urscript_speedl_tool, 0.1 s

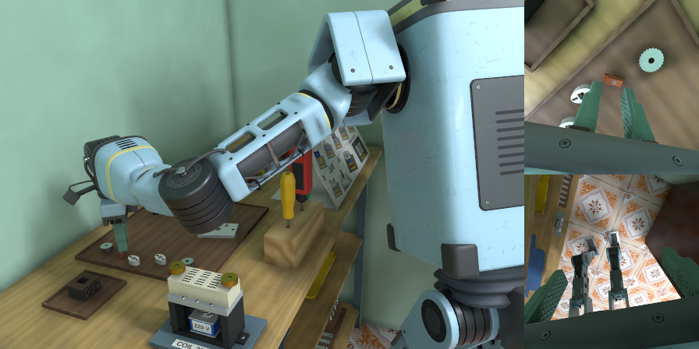R 497 271 1164, 0 100 0, 98 0 18, 110. L -333 529 880, 0 100 0, -21 0 98, 24. Base. Camera 572, -2 39 92, 100 4 0

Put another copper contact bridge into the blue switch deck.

speedl(in_tool([0.000, 0.000, 0.000, 0.00, 0.00, 0.00]), a=5) # right
rq_move(0) # right
speedl(in_tool([-0.002, 0.008, 0.056, 0.00, 0.00, 0.00]), a=5) # left
rq_move(198) # left
set_base([0.000, 0.000, 0.00])
